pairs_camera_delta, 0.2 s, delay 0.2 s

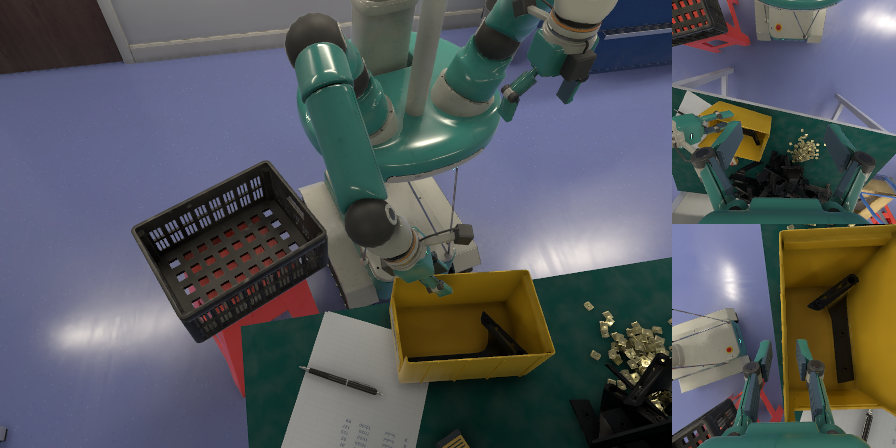R 181 95 833, 57 42 71, 7 83 -55, 30. L 310 -181 750, 0 55 84, 93 -30 20, 96. Camera 1609, 0 -55 -84

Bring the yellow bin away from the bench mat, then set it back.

R: position x=+0 y=+0 z=-1 grip=-30 | L: position x=+0 y=-1 z=+0 grip=-40
